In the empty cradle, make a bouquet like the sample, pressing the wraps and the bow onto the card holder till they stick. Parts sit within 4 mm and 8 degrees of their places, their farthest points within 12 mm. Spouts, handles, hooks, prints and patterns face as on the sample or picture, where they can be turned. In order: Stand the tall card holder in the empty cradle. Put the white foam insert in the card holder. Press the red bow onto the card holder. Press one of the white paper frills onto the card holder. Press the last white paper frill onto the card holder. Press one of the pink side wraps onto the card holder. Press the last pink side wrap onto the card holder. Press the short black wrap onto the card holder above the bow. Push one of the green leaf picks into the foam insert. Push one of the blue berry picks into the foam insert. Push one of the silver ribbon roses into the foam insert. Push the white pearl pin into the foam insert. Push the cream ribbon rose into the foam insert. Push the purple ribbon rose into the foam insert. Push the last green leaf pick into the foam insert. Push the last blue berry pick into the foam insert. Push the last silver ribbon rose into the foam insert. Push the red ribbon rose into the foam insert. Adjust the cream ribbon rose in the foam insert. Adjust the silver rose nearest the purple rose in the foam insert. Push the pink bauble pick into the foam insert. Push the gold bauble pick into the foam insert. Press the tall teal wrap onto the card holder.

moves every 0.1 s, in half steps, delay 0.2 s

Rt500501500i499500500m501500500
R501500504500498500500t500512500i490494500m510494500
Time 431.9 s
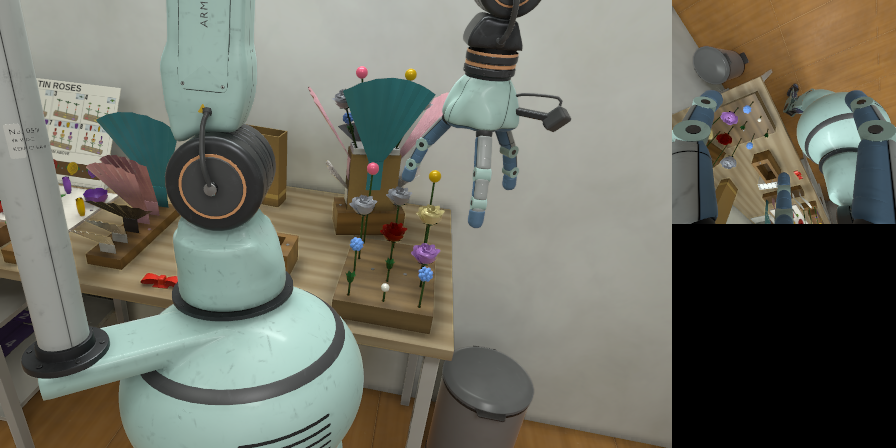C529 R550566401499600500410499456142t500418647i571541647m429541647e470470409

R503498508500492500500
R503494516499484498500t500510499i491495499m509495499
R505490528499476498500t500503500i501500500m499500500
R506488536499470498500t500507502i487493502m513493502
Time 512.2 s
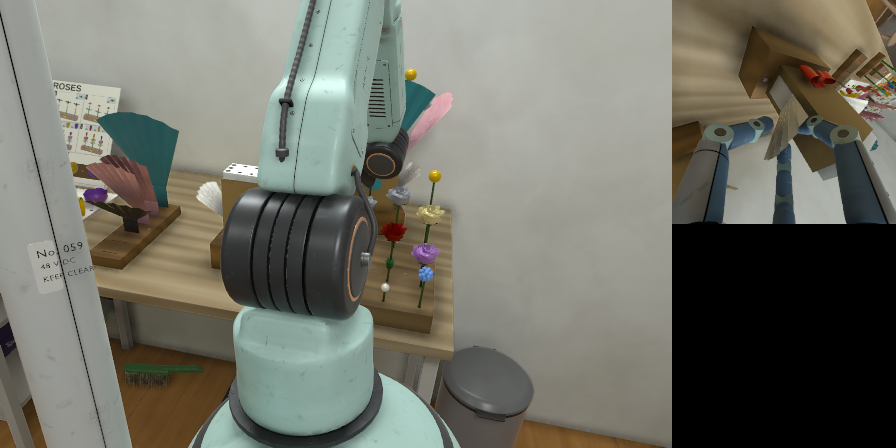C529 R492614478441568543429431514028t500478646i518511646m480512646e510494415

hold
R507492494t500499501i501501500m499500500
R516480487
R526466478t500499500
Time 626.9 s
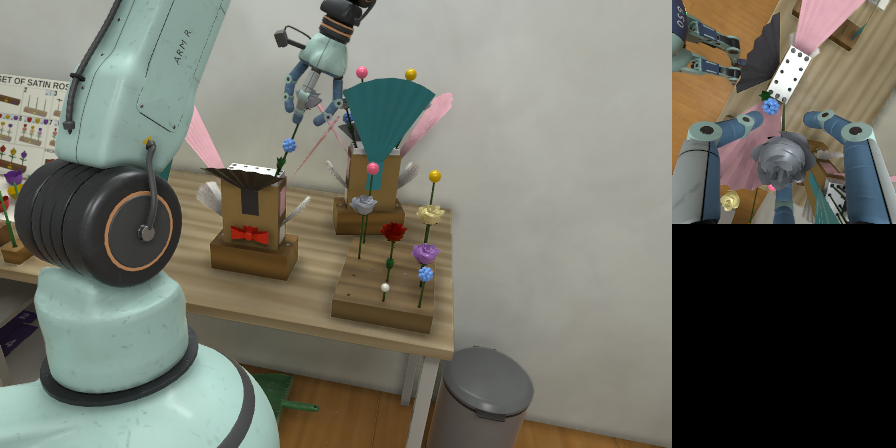C529 R492567485466594495519512597055t500463647i531518647m469518647e468489416

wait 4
R502496499
R503492501
R505486502
R507480501
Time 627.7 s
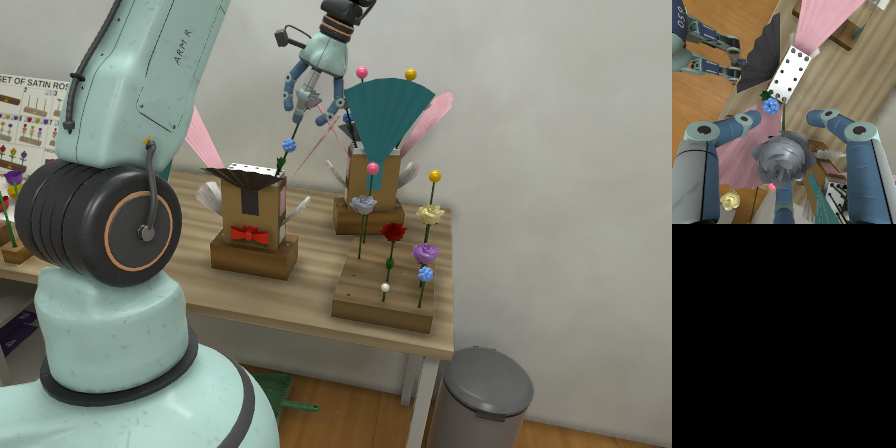C529 R492567485466594495519512597059t500462647i532519647m467519647e468489416

R509476500
R509476500
R508476503
R508478503
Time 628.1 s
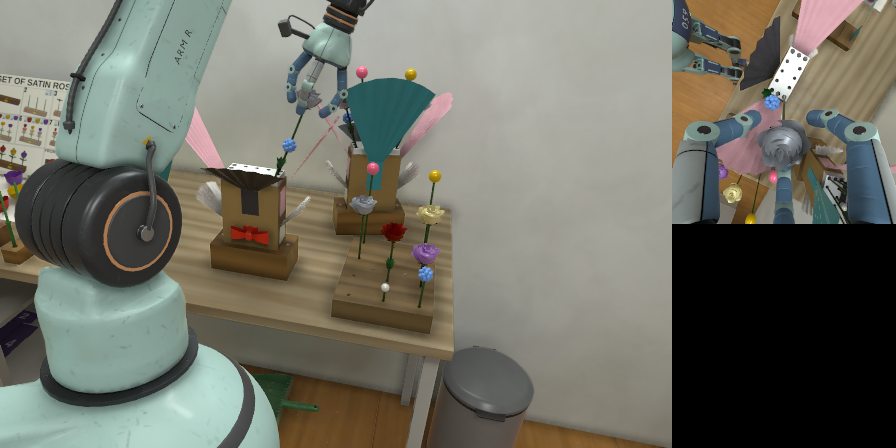C529 R494562485466594495519512597059t500462647i532519647m467519647e469489416

R510478502
R509476500499498503500
R507478501
R505484502500500500500
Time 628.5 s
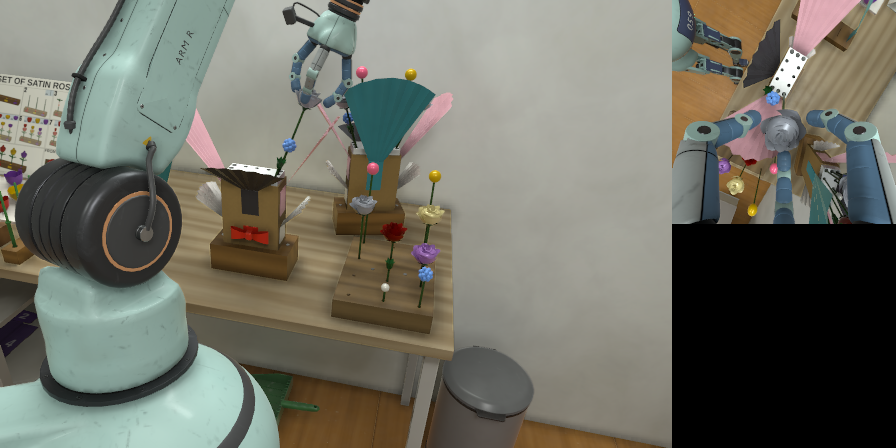C529 R496557485466594495519512597059t500462647i532519647m467519647e470489416

R503490501
hold
hold
hold
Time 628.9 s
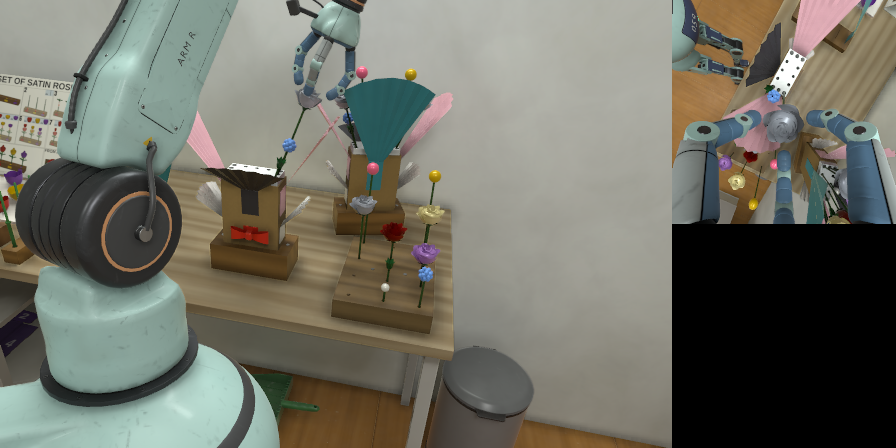C529 R497554485466594495518512598059t500462647i532519647m467519647e471489416

Rt500512500i489494500m511494500
hold
Rt500512500i489494500m511494500
Rt500503499i496497498m505497498
Rt500506498i492495497m509495496
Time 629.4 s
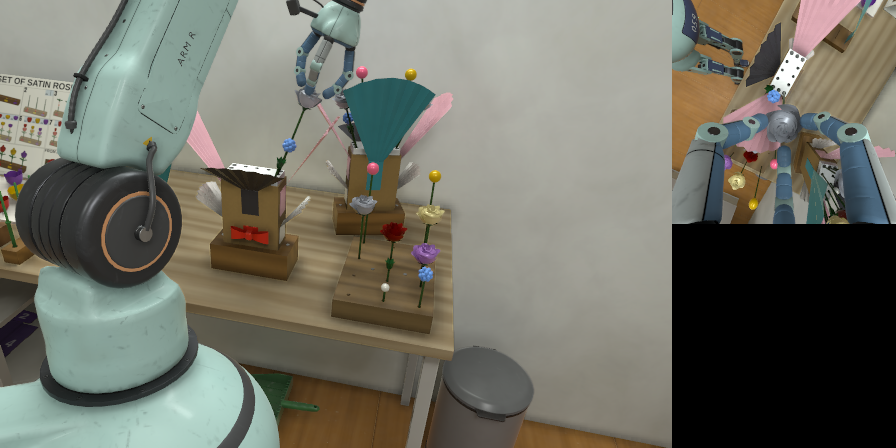C529 R497554485466594495518512598043t500471647i526515647m474515647e471489416

Rt500501500i498499499m503498499
Rt500504499i495497499m505497499
Rt500503499i496498499m504498499
Rt500504499
